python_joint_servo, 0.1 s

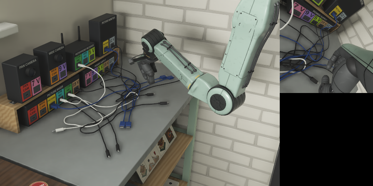R joints 17 2 114 -27 -86 19, 503 -223 70, -16 -17 -97, 70 -71 1, 10, tips 22 36 128, 24 77 131, 7 52 90, -13 48 80. Torso joints 693. Base. Camera -47 1004 707, 39 -80 -46, -90 -45 2
arm.servo_j([0.294, 0.038, 1.982, -0.475, -1.507, 0.324])
arm.gripper.move(0.010)
arm.move_thumb(0.022, 0.036, 0.128)
arm.move_index(0.024, 0.077, 0.131)
arm.move_middle(0.007, 0.052, 0.090)
arm.move_ring(-0.013, 0.048, 0.080)
torso.move(0.693)
base.move(0.000, 0.000, 0.000)

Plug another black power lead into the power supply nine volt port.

arm.servo_j([0.291, 0.010, 1.961, -0.479, -1.462, 0.316])
arm.move_index(0.024, 0.078, 0.131)
arm.move_ring(-0.013, 0.049, 0.079)
